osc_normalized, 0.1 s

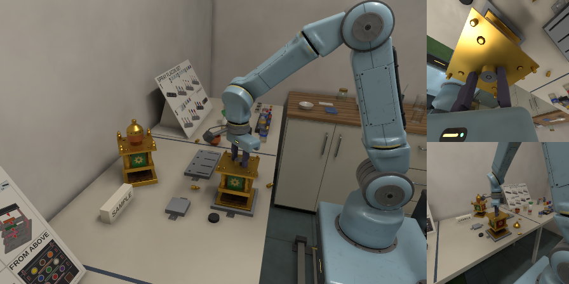R 461 -15 152, -1 1 -100, 77 -64 -2, 36. Base. Camera 347 724 590, 22 -86 -46, -96 -26 3

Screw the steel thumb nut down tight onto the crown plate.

[0.005, 0.019, 0.005, -0.001, 0.000, 0.336, 0.00, 0.000, 0.000, 0.000]
